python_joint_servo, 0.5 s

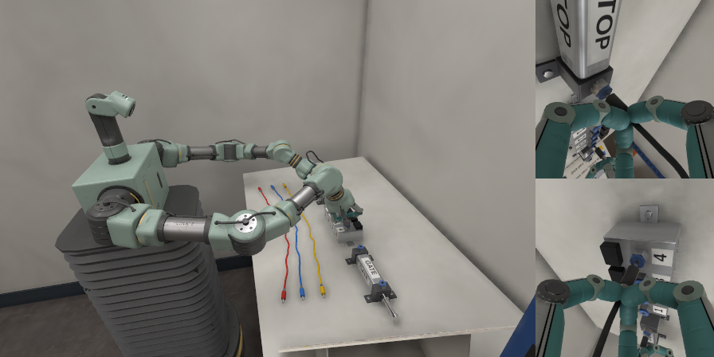R joints 83 19 -69 56 -130 83 46, 742 -111 100, 42 29 -86, -77 61 -17, 1, tips 0 -11 133, 4 2 130, -6 8 134. L joints 69 31 -63 79 -136 53 63, 743 121 89, 70 -44 -57, 68 64 34, 2, tips 0 11 133, 4 -2 128, -10 -6 133. Torso joints 287. Base. Camera 419 -860 718, 7 87 -49, 99 -13 -9
right.servo_j([1.451, 0.332, -1.207, 0.973, -2.270, 1.456, 0.801])
right.gripper.move(0.001)
right.move_thumb(0.000, -0.011, 0.133)
right.move_index(0.004, 0.002, 0.130)
right.move_middle(-0.006, 0.008, 0.134)
left.servo_j([1.197, 0.547, -1.102, 1.376, -2.370, 0.934, 1.108])
left.gripper.move(0.002)
left.move_thumb(0.000, 0.011, 0.133)
left.move_index(0.004, -0.002, 0.128)
left.move_middle(-0.010, -0.006, 0.133)
torso.move(0.287)
base.move(0.000, 0.000, 0.000)

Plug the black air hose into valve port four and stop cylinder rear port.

right.servo_j([1.434, 0.335, -1.207, 0.971, -2.270, 1.443, 0.799])
right.gripper.move(0.000)
right.move_thumb(0.000, -0.002, 0.127)
right.move_index(-0.002, -0.001, 0.126)
right.move_middle(0.004, -0.002, 0.125)
left.servo_j([1.195, 0.544, -1.104, 1.368, -2.366, 0.932, 1.104])
left.gripper.move(0.000)
left.move_thumb(0.000, 0.003, 0.127)
left.move_index(0.000, 0.000, 0.126)
left.move_middle(0.001, 0.001, 0.125)
